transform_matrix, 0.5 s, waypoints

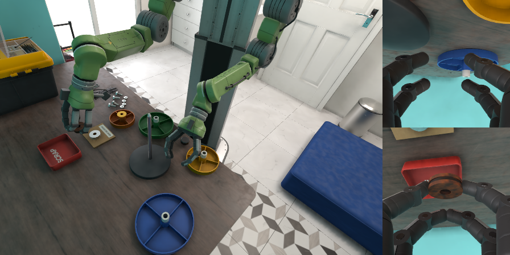R 624 -260 123, 36 -17 -92, 44 90 0, 30, tips 18 -24 146, 18 22 145, -18 5 140, -18 -5 140. L 539 82 75, 76 -4 -65, 5 100 -2, 41, tips 19 28 146, 18 -28 146, -18 -28 146, -18 28 146. Base. Camera 932 227 632, -69 -21 -69, -40 91 12
right matrix: -0.822 0.438 0.363 0.624 0.402 0.899 -0.173 -0.260 -0.402 0.004 -0.915 0.123; gripper: 0.030; thumb: 0.018 -0.024 0.146; index: 0.018 0.022 0.145; middle: -0.018 0.005 0.140; ring: -0.018 -0.005 0.140
left matrix: -0.649 0.046 0.759 0.539 0.018 0.999 -0.045 0.082 -0.761 -0.016 -0.649 0.075; gripper: 0.041; thumb: 0.019 0.028 0.146; index: 0.018 -0.028 0.146; middle: -0.018 -0.028 0.146; ring: -0.018 0.028 0.146
base: 0.000 0.000 0.000

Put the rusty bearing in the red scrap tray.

right matrix: -0.824 0.456 0.336 0.634 0.423 0.890 -0.169 -0.297 -0.376 0.002 -0.926 0.085; gripper: 0.015; thumb: 0.018 0.003 0.135; index: 0.020 -0.015 0.125; middle: -0.018 -0.011 0.130; ring: -0.018 0.011 0.131
left matrix: -0.778 -0.042 0.627 0.651 -0.036 0.999 0.022 0.122 -0.628 -0.006 -0.778 0.083; thumb: 0.019 0.027 0.147; middle: -0.018 -0.028 0.147; ring: -0.018 0.029 0.146
